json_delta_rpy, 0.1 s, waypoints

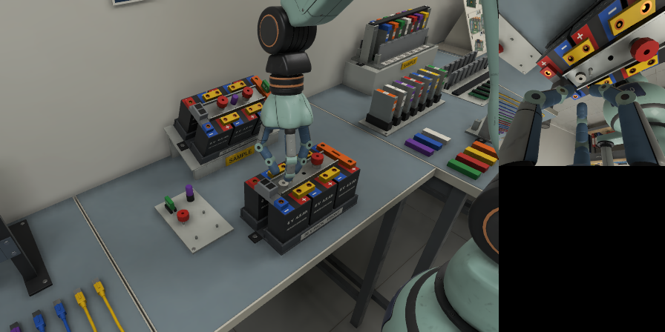R 338 38 157, -21 16 -96, -91 -39 14, 27, tips 0 -22 146, 18 10 147, -19 11 146. Base. Camera -11 444 584, 59 -52 -62, -67 -74 -1

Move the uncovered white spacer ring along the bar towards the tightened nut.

{"arm": {"position": {"x": -0.1, "y": 2.8, "z": -2.0}, "rotation": {"roll": -0.2, "pitch": -0.4, "yaw": -0.1}, "thumb": {"thumb_x": 0.0, "thumb_y": -0.1, "thumb_z": 0.0}, "index": {"index_x": 0.3, "index_y": 0.3, "index_z": 0.1}, "middle": {"middle_x": -0.3, "middle_y": 0.3, "middle_z": 0.1}}, "base": {"forward": 0.0, "left": -0.1, "turn_left": 0.0}}
